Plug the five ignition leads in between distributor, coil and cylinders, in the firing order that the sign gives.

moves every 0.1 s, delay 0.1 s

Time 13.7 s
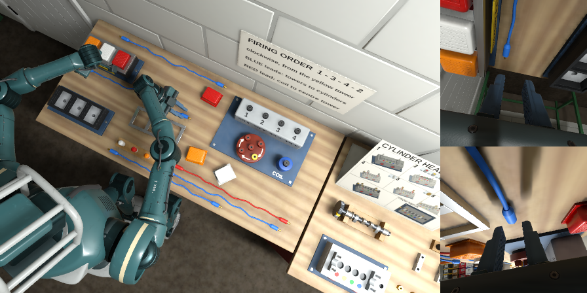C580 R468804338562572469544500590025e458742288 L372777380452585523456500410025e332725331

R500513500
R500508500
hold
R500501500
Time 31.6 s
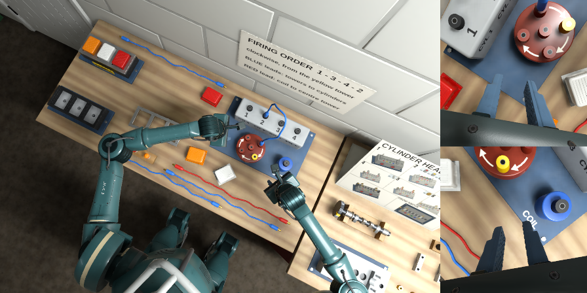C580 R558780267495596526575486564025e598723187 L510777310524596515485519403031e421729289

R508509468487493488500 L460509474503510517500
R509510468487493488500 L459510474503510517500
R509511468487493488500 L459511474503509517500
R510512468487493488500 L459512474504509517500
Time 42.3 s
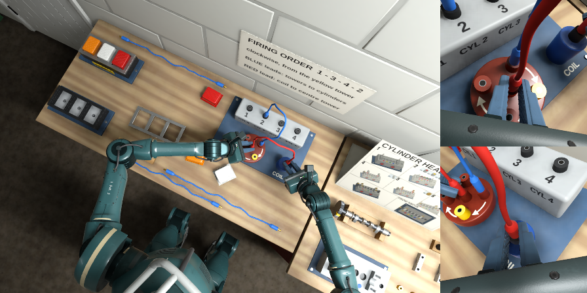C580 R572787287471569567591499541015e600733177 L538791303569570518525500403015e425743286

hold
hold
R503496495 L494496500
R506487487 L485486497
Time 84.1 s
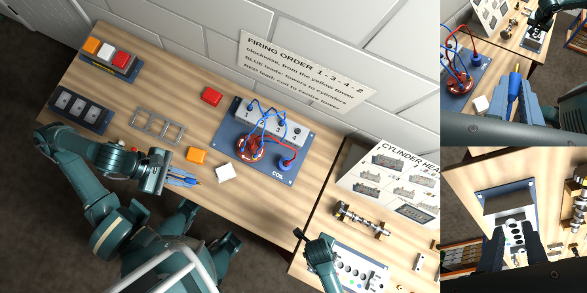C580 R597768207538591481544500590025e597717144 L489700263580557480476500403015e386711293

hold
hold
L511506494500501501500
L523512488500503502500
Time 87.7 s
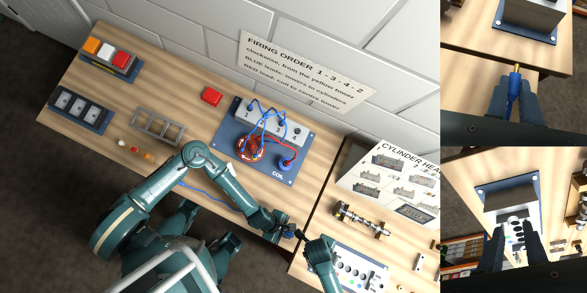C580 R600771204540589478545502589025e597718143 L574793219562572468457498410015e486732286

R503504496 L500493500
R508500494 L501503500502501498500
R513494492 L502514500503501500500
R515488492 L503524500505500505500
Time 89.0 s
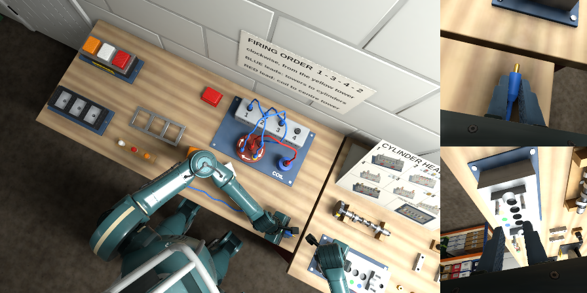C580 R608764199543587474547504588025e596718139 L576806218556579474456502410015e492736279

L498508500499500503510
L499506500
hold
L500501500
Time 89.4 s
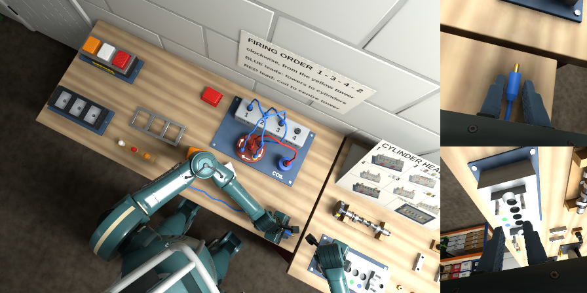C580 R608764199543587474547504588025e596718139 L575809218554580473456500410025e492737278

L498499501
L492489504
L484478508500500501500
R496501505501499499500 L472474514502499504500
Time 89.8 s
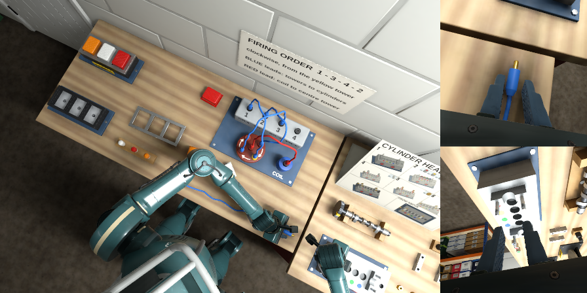C580 R608764199543587474547504588025e596718139 L572804220553580474456500410025e489734282

R493503510501499498500 L461476518504500508500e482468523
R494505511501499498500e503499511 L454481521505500511500e480467520
R497508510500499498500e503497510 L450487523506500514500e480470518
R497510509 L449491523507500516500e481474515
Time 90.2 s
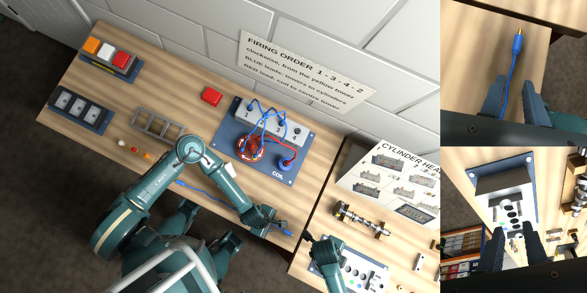C580 R606766204546586475545501589025e597717144 L553795228541589480457500410025e481721291

R496512509500499499500 L448494524508500517500e482477512
R494512509 L448495524508500517500e482477510
R491512509 L447496524508500517500e482479509
R489512509 L446496524508500518500e482481508
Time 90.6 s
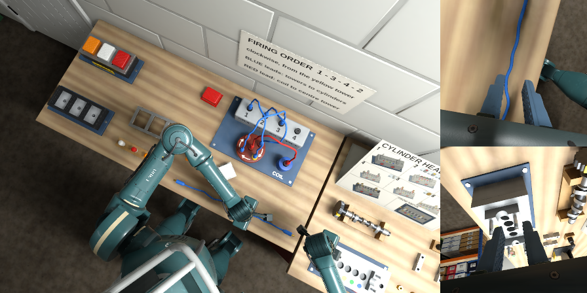C580 R603772208547585476545501590025e598718149 L531793238519598491457500410025e473711296

R487514509501500500500 L446496524508500518500e483484507
R484515509 L446497524508500518500e483485506
R481515509 L447497524508500518500
R479516510 L447498524508500518500
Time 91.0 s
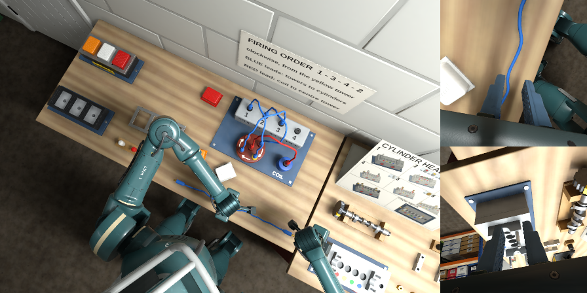C580 R596778211547585477544500590025e599720155 L508791249494600502458499409025e465705298

R477517510 L447499525508500517500
R473518510e499499530 L446500525508500517500
R470519510e498497533 L447501524508499518500
R469521510e497496536 L449504523508499517500e491496502
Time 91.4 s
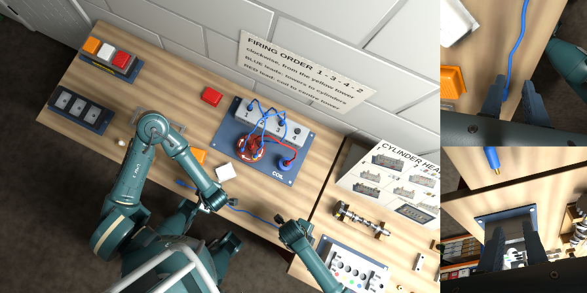C580 R585786216547585477544500590025e599720168 L485791259469594513459499409025e458702301

R469523508e495501536 L453507522507500516500e494499502
R475521506500500500500 L464509517506500513500
R483519504 L477511511504500509500
R492512502500500500500 L489508505502500505500
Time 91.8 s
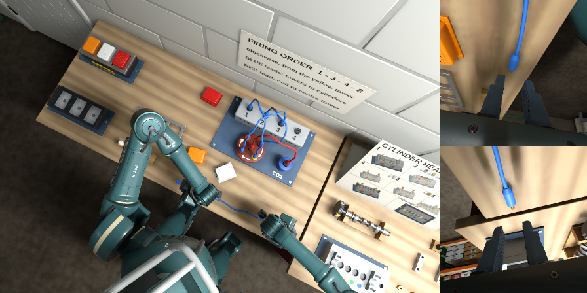C580 R574795219548585477544500590025e596723180 L469795266452586520459499409025e457703302

hold
L500500500501500500500
hold
hold
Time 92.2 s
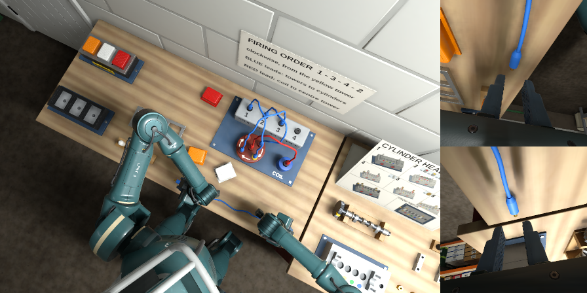C580 R573796219548585477544500590025e596724181 L468796267451585522459500409025e457703301

R503505500498500496500 L498505501501500504500
R505510500496500492500 L495511502503500508500
R506514500495500489500 L494516504505500511500e520523497
R507516499494500488500 L493517504506500512500e518531498
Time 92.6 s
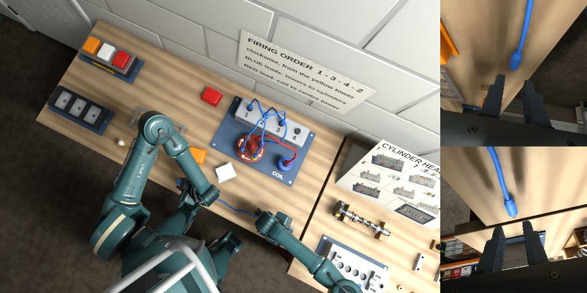C580 R575800219556578473544499590025e594726187 L467800268443578525460500409025e463709301

R505517499495500490500 L494518503504499510500e514528498
R503516500497500494500 L496517502503499506500e510522497
R501515499 L498515501502500503500e504518500
R500513499 L499513500e500517501
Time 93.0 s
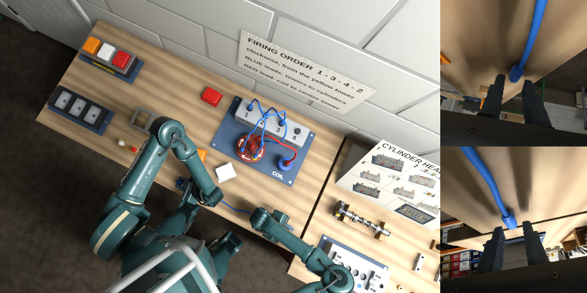C580 R577807219564571469544500590025e592732192 L465807268435570528460500408025e467719300

R500508500 L500508500
hold
hold
R500501500500500500474 L500501500500500500476
hold
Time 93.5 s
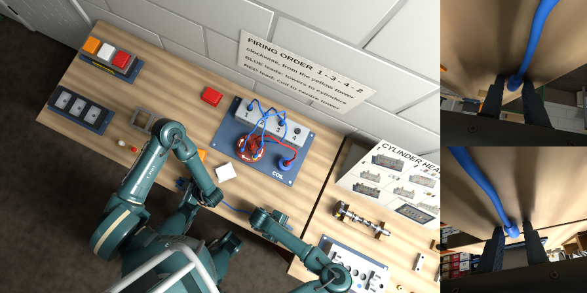C580 R576808218564571469544500590026e591733193 L464809268434570528460500408024e467722300

hold
hold
hold
hold
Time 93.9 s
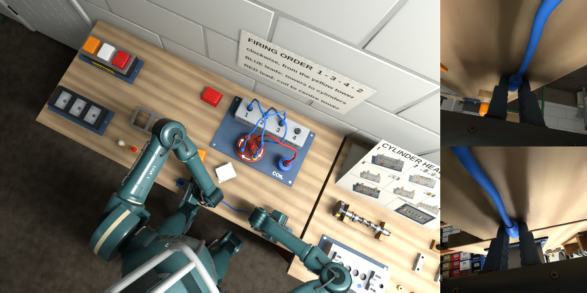C580 R576808218564570468544500590015e591733193 L465809269435570529460501408014e467722300

R501489503504501503500 L501492500498499495500
R500475505508503507500 L503483502498497490500
R500464508511505510500 L506475506499495486500
R501461513512505511500 L509472509499495484500
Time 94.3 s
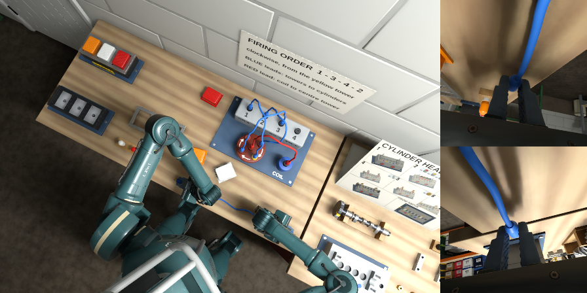C580 R576799220556579474548495588014e595727186 L466802270443578525464504407014e459714303

R503460519512506511500 L513472513499494483500
R503461523513506512500e504478479 L516472516498494483500
R504464527513506512500 L518473520498495483500
R506467531513506512500 L520475523499495483500
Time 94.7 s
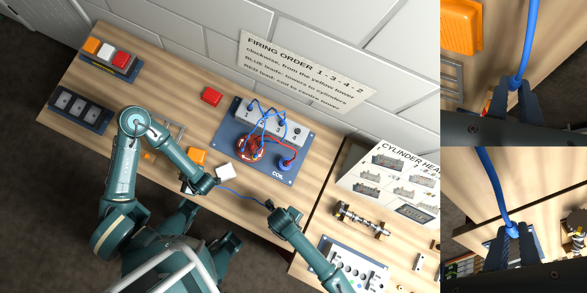C580 R578783230539591485557489581014e597717176 L472790277463591519474509404014e440703305

R506469535513506512500 L522476525499494483500
R506470537513505511500 L524476526499494483500
R507472541513505511500 L526478527499494482500
R507475543513506512500 L528480528499495482500
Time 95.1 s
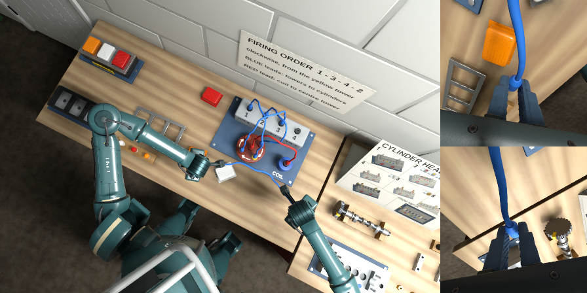C580 R580770246521598501566485574014e597714175 L482780288486598515485513402014e423700305

R507478546513506512500 L530481529499495483500e479500497
R507481548513506512500 L531482529499494483500e486500497
R506484550513506511500 L533484528498494482500
R506486552513506511500 L535487527499494482500
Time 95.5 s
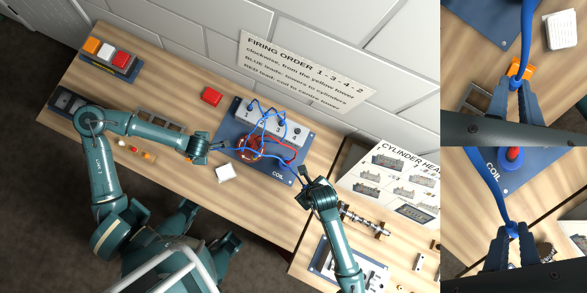C580 R583761266504598518575485564014e595715183 L496772300511599513497513401014e416701304

R505490554513505511500 L536491526499494483500
R506494555514506512500e491506526 L538493523499494483500
R505499556514506512500 L540496520499494482500
R504504556514506511500 L540500517499494482500
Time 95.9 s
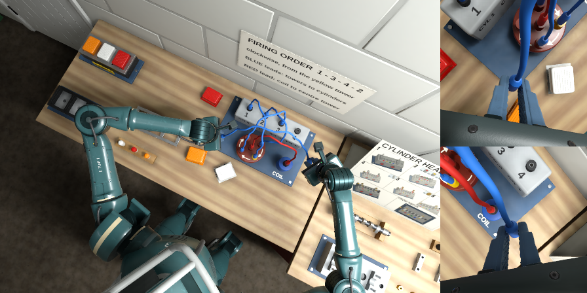C580 R585758290488592537583488555014e591718195 L512769311534593514509511401014e418704305

R502511555513506511500 L541507514499494482500
R501516553513506512500 L541512509499494482500
R500523548513506511500 L538519504499495483500
R499528541513505510500 L534524501499495484500
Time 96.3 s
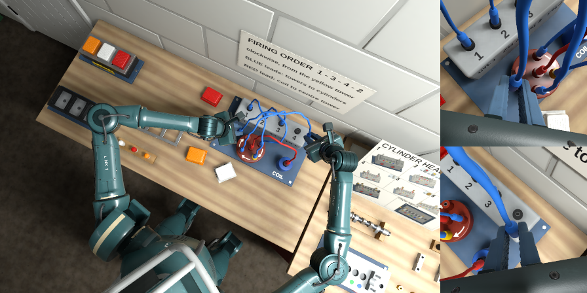C580 R585765312477581555589494545014e582726208 L529774315556582516519506402014e424711308

R498527529510504508500 L524525499499496487500
R498524517507504506500 L514522498499497491500e506517502
R498514507504502503500 L506513498499498495500e503510501
Le502504500
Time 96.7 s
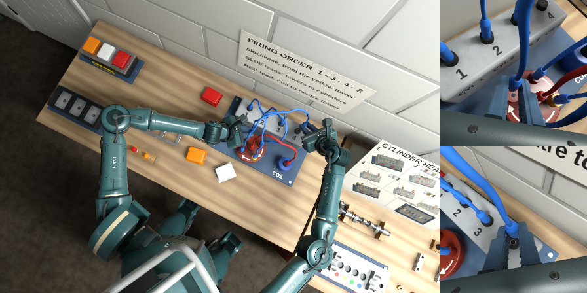C580 R584774321473572564591498541014e577734213 L536782315566573518525501403014e428718309

hold
hold
R499502497 L498502498
R497506494 L497505496
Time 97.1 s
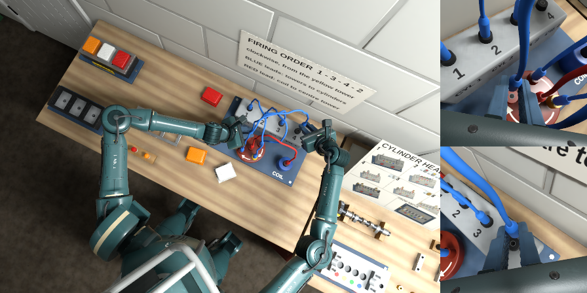C580 R584775320473571565591498541014e578735212 L536782315566573518525501403014e428718309

R496509493501500501500 L496507495
R496510494 L497507495
R497510497 L498508497
R499510499 L499509499
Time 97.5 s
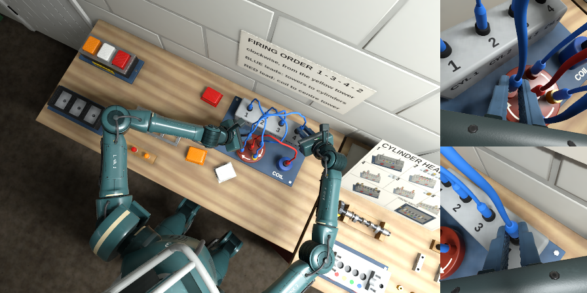C580 R583779318472571565591498541014e580738209 L535786313566573518524501403014e427721309

R500510500 L500510500
R500510500 L501510500
R500511500 L500511500
R500511500 L499512500
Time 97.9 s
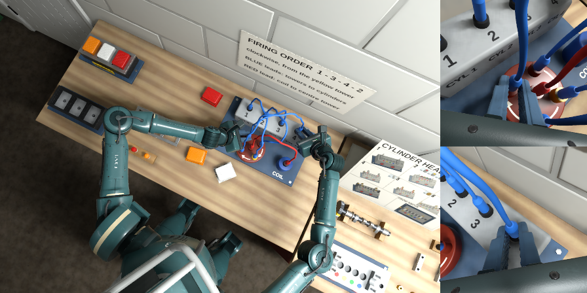C580 R583783318472570566591498541014e580740209 L535789313566573518524501403014e427723309

R501509500 L499510500499500500500
L500507500
hold
hold
R501508500 L500509500500500500500
